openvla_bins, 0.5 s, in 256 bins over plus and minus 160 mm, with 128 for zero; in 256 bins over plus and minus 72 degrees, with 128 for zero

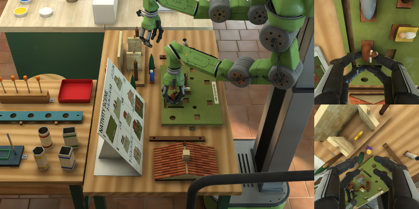R -27 -304 1988, 0 70 72, 66 -54 52, 34, tips 18 -25 147, 18 25 147, -18 24 147, -18 -25 146. L 74 -23 1904, 0 80 60, 100 0 0, 19, tips 18 17 147, 18 -18 147, -18 -8 143, -18 8 143. Base. Camera 1383, 1 -70 -71

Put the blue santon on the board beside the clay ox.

138 200 102 128 127 127 69 128 128 128 128 128 128 128 128 128 128 128 128 128 117 116 128 129 128 74 128 135 128 128 122 128 128 115 131 128 141 131 128 128 128
